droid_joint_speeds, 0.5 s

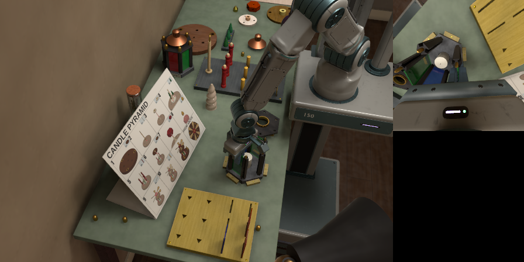R joints 28 39 -16 124 27 21 -126, 366 -270 96, -1 0 -100, 87 -50 0, 2. Torso joints 610. Base. Camera 1154 -212 1145, -63 -16 -76, -24 97 0

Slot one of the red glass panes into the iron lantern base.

[-0.06, -0.06, -0.08, 0.01, 0.00, 0.07, 0.00, 0.84, 0.000, 0.000, 0.000, 0.000]
